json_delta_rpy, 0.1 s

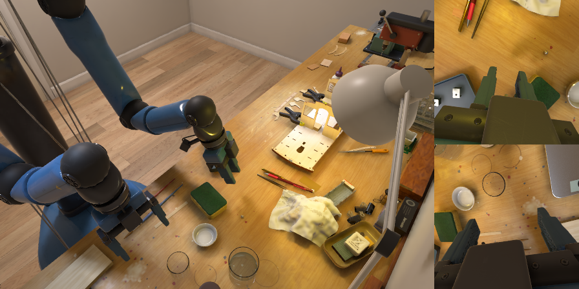R 615 -16 135, 25 9 -96, -9 -99 -12, 94. L 624 276 73, 34 14 -93, 36 -93 -1, 32. Camera 932 -117 709, -47 51 -72, 75 66 -2

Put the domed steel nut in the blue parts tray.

{"left": {"position": {"x": 18.1, "y": -13.9, "z": -2.0}, "rotation": {"roll": -0.2, "pitch": 0.3, "yaw": -0.6}}}
